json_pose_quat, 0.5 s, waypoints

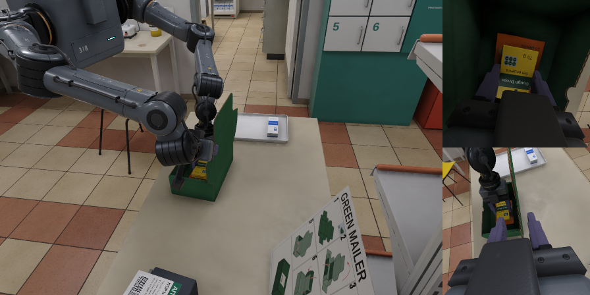R 615 -199 244, -14 81 -57, 99 16 0, 40. L 514 -57 44, 4 -25 -97, -99 -16 1, 56. Base. Camera 963 -779 722, -38 72 -58, 90 44 -3
{"right": {"position": [0.615, -0.199, 0.244], "rotation": [0.354, -0.574, -0.675, -0.299], "gripper": 0.040}, "left": {"position": [0.514, -0.057, 0.044], "rotation": [0.086, 0.755, -0.643, 0.096], "gripper": 0.056}, "base": [0.000, 0.000, 0.000]}

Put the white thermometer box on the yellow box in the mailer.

{"right": {"position": [0.615, -0.200, 0.244]}, "left": {"position": [0.513, -0.056, 0.040], "rotation": [0.084, 0.755, -0.643, 0.097], "gripper": 0.070}}
